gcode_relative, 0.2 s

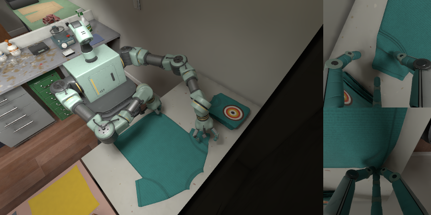R 361 170 35, 0 32 -95, -87 47 16, 0, tips 0 -12 146, 3 3 148, -6 1 149. L 705 220 62, 27 5 -96, -33 -93 -15, 85, tips 0 51 147, 44 -25 147, -44 -25 146. Base. Camera 896 -237 901, -48 39 -78, 69 72 -6

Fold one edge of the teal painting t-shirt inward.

T1 G91 G1 X0.0 Y0.0 Z0.0 A0.0 B0.0 C0.0 S50.8
T2 G91 G1 X3.4 Y-2.5 Z-0.2 A-0.3 B0.5 C-3.6 S86.1
